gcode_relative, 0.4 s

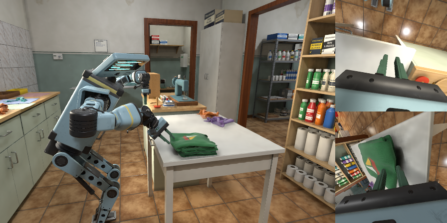R 451 -389 894, 70 2 -71, -71 -1 -70, 28. L 386 219 975, 1 0 -100, 0 100 0, 20. Base. Camera 221 -1315 1291, 22 94 -25, 97 -22 1

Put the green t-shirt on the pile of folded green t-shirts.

T1 G91 G1 X-18.0 Y-2.3 Z30.6 A-0.1 B9.0 C-0.1 S28.1
